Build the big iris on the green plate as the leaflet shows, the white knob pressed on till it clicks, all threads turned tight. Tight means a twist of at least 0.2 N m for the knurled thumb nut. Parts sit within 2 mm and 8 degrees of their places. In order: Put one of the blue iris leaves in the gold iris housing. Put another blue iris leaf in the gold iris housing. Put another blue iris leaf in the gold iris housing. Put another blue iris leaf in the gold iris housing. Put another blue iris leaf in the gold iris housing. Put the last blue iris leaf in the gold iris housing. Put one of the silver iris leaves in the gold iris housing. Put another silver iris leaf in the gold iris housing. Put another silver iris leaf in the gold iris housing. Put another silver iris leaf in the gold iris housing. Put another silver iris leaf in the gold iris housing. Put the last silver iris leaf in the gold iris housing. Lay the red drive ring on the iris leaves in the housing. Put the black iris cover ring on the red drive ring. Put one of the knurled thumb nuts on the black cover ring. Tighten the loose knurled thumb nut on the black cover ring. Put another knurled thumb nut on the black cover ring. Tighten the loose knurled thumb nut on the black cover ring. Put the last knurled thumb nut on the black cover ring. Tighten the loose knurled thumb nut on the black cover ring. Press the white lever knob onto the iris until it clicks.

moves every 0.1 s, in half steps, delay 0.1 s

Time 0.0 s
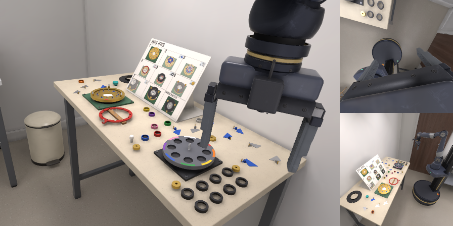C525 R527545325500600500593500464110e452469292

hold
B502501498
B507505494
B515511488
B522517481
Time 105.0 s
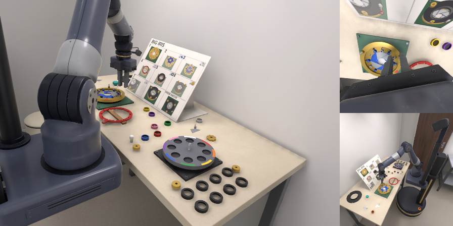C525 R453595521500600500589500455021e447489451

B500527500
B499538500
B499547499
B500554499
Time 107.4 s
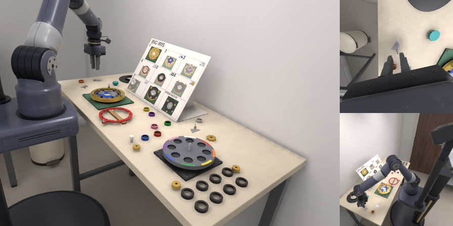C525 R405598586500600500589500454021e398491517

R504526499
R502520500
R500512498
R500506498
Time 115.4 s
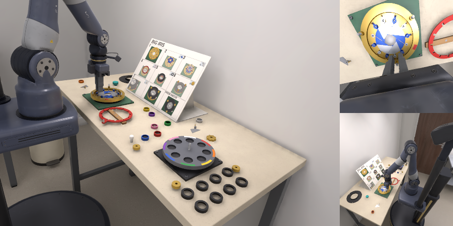C525 R431598513500600501565501424014e404469474

R586478461500480500500
R601492454500476500503
R610498450500474498500
R614500447500472498500
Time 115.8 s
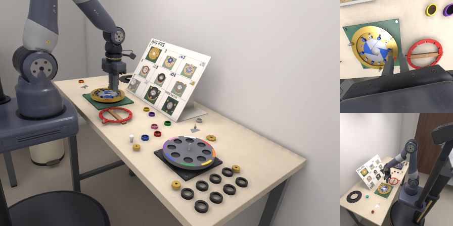C525 R452595504500600501577501436017e411470471

R614502449500472498500
R612502450500472498500
R612502450498472498500
R612502448498472498503
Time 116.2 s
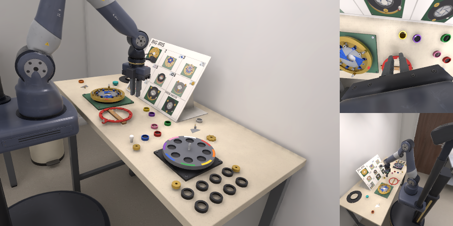C525 R477595493500600501589501454017e425474470

R614502447500472498500
R614500449500472500500
R614500449500472500500
R612502450500474498500
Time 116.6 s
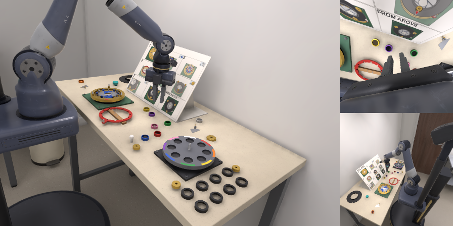C525 R502595482499600501597501474020e440482466

R612502450500474498500
R610502450500472498500
R599508454500476498500
R584516462500480498500
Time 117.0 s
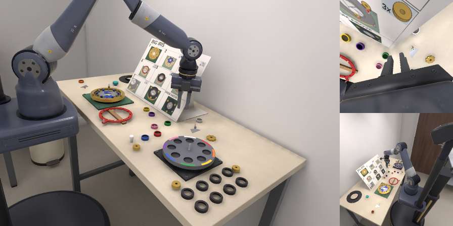C525 R526596472499600501600501494020e455493462

R560524473500486498500
R536530484500490498500
R515526493
R504520499
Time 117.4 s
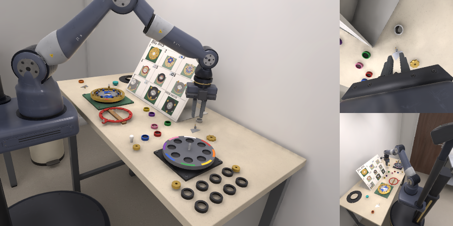C525 R535602468500600501600500502020e462501461

R500508500
hold
hold
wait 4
R497498503
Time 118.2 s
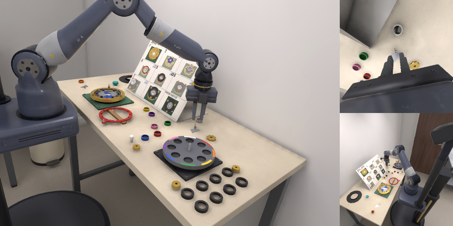C525 R535603468500600501600500502020e463501461

hold
hold
R498500498
hold
hold
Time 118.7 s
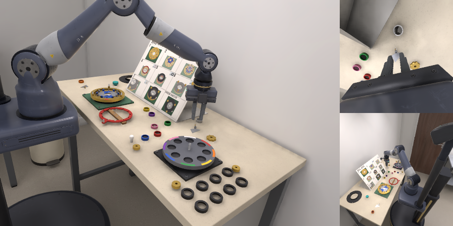C525 R535603468500600501600500502020e463501461

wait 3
R498512500
R498526498498500500500
R498536498
R498536500
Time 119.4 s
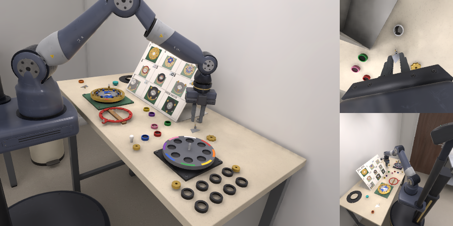C525 R535607468500600500600500502020e464504461

R498526498
R498516498
hold
R498502500
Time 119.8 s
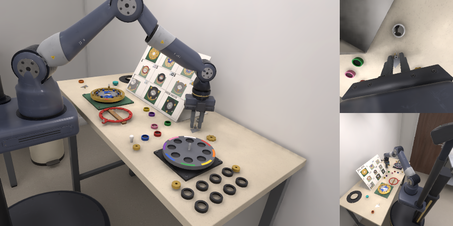C525 R535613468500600500600500502020e466506461

R500498500500500500480
hold
hold
hold
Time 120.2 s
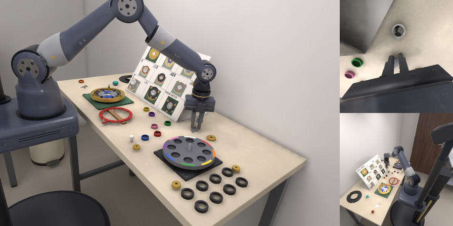C525 R535612468500600500600500502009e466506461

hold
hold
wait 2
R498484500
R496466501
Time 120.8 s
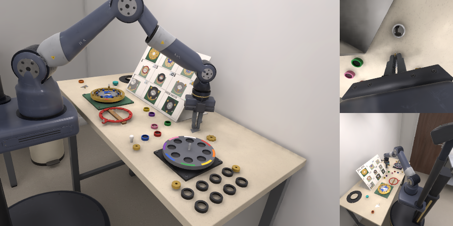C525 R535611468500600500600500502008e466505461

R490444502
R483430508
R461434519
R437450532500498500500
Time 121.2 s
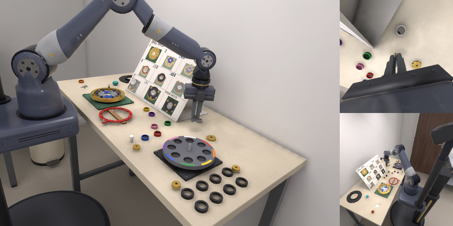C525 R531598470500600500600500502008e459497462

R411470543500496500500
R396488551500496500500
R391498554500496500500
R387498555500496502500
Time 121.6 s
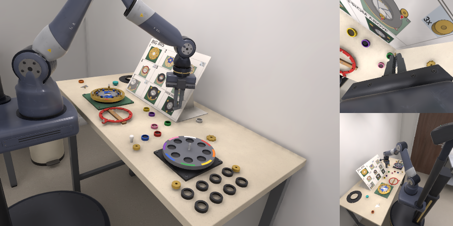C525 R509595481501600499600499505008e444484466

R387498555500496502500
R389498556500496502500
R392500560500496502500
R395500563500496500500
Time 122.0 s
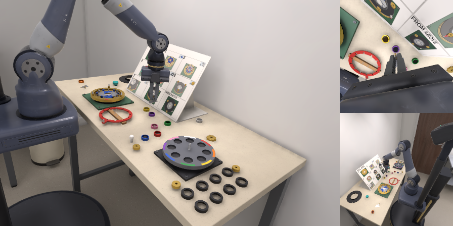C525 R485595493500600499600500508008e430477471

R398498571500496500500
R404498576500496502500
R406500579502496502500
R407500581502496502500
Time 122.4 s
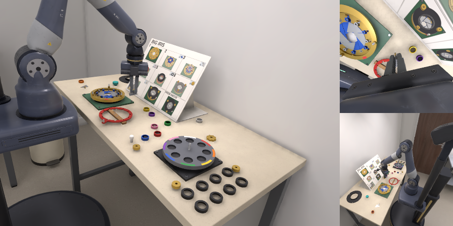C525 R463595509500600499599500511008e418473476

R407498581500496502500
R407500581500496502500
R416506575500496502500
R426512565502496502500
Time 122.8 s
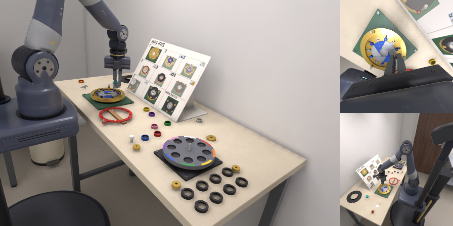C525 R443595526500600499599500514008e411473482

R447520548
R467526529500498500500
R485524515
R497518505
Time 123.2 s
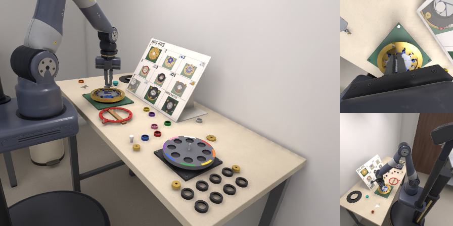C525 R434600534500600499599500515008e410475489

R502510500
hold
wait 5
R502498498
hold
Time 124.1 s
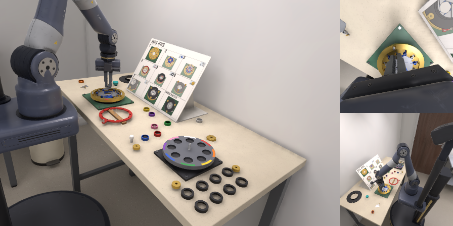C525 R434602534500600499599500515008e410476490

R502500498
hold
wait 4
R500502498502500502500
R500508500
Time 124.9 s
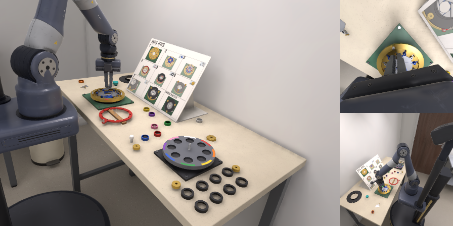C525 R434602534500600499599500515008e411476490

R500510500502502500500
R500512500
R500512498
R500510498
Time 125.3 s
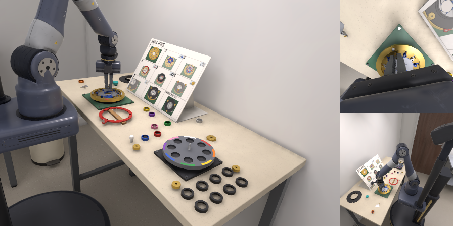C525 R434604534500600500599500514008e412477492

R500506498
R500504498
hold
hold
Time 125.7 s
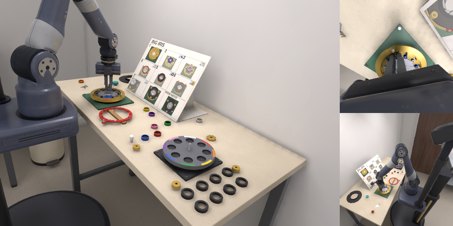C525 R434606534500600500599500515008e412477492

R500500500500500500510
R500500500500500500506
hold
R502500498
hold
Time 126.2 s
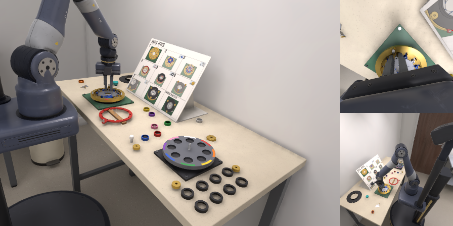C525 R434606534500600500599500515014e412477493

hold
hold
R500494498
R500486498
R498472500500504500500
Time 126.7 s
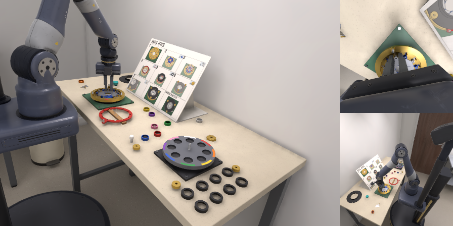C525 R434605534500600500599500514014e412477492

R494460501500512500500
R487458505500530500500
R480462510500548500500
R471474516500568500500
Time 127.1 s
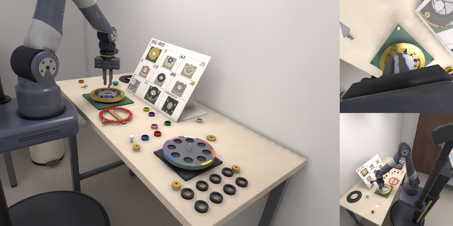C525 R432597535500600500600500498014e407473486

R463488520500584500503
R460496523500592500500
R458500523500596500500
R458500523500598502500
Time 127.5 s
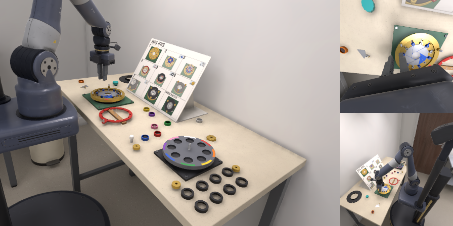C525 R424595540500600500579500439017e403473488

R460498523500598502500
R460498523500596500500
R460500523500594500503
R459500521500596500500
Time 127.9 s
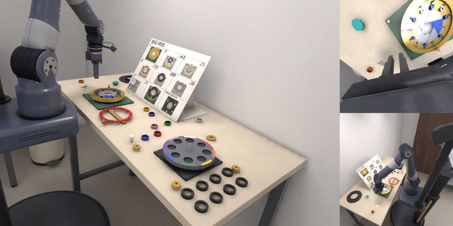C525 R415595545500600500517500402017e400474490

R459500521500596500504
R458498523502596500500
R460500523502594500500
R465506518500584500500
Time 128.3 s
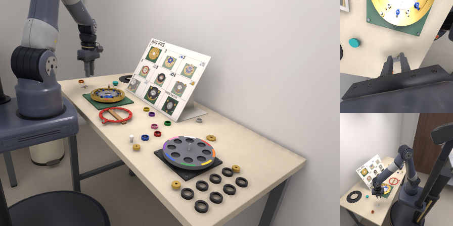C525 R405595551500600500447500415022e397475493

R470516514500572500500
R478524511500552500500
R487528507500532502500
R497524503
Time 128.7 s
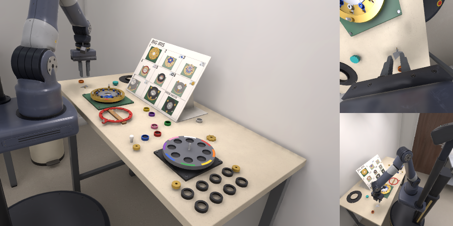C525 R399599554500600500414500448022e395478499

R500518498502504500500
hold
R502502498500500500500
hold
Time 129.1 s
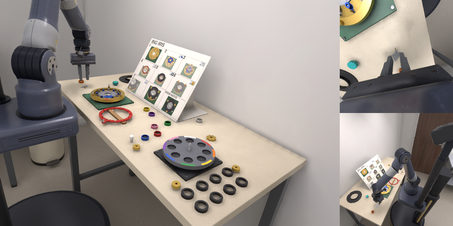C525 R399602554500600500412500452022e395479500

hold
hold
R500514498
R500528498
